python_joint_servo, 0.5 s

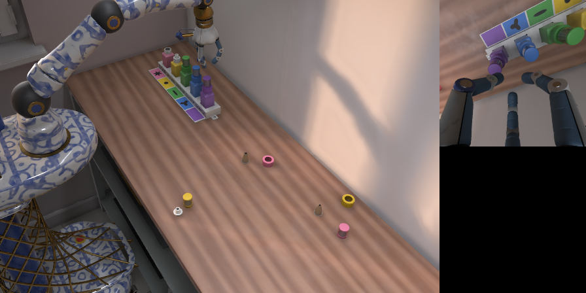R joints -1 49 -1 50 1 78 -36, 677 8 203, 5 1 -100, 80 60 5, 34, tips 0 -25 146, 22 12 146, -22 13 146. Torso joints 575. Base. Camera -37 -1221 1110, 39 62 -69, 85 -53 1
arm.servo_j([-0.018, 0.856, -0.018, 0.874, 0.020, 1.358, -0.637])
arm.gripper.move(0.034)
arm.move_thumb(0.000, -0.025, 0.146)
arm.move_index(0.022, 0.012, 0.146)
arm.move_middle(-0.022, 0.013, 0.146)
torso.move(0.575)
base.move(0.000, 0.000, 0.000)

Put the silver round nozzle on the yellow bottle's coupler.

arm.servo_j([0.168, 1.023, -0.014, 0.655, 0.021, 1.441, -0.839])
arm.move_middle(-0.022, 0.012, 0.146)
